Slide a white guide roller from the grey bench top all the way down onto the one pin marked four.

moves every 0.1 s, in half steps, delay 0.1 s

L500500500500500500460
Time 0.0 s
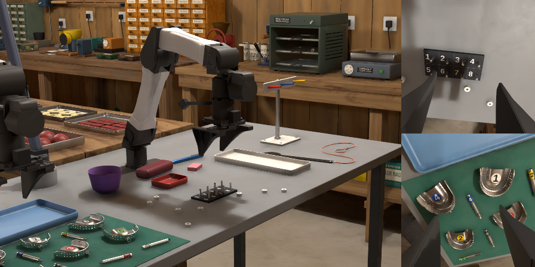C513 R399611577500600501573499568075 L506613678499600499573501569075

L517504490497500494460
L542508472490500485466
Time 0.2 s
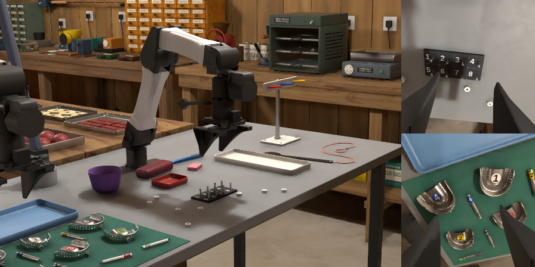C513 R399611577500600501573499568075 L506613678499600499573501569046

L578520449482500476500
L616534421475500465500
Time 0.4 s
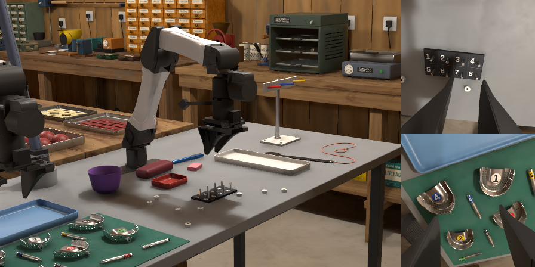C513 R399611577500600501573499568075 L507613677500600498572501569034

L638554404472500461500
L644576401475500463500
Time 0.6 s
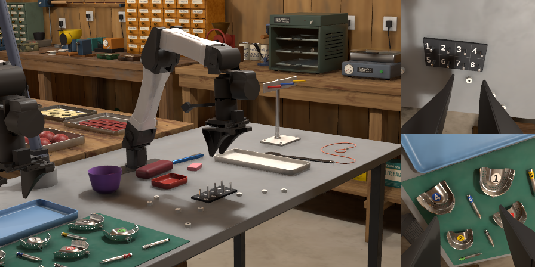C513 R399611577500600501573499568075 L513615672507599492572500569034

L620596420482500472500
L582610450492500485500
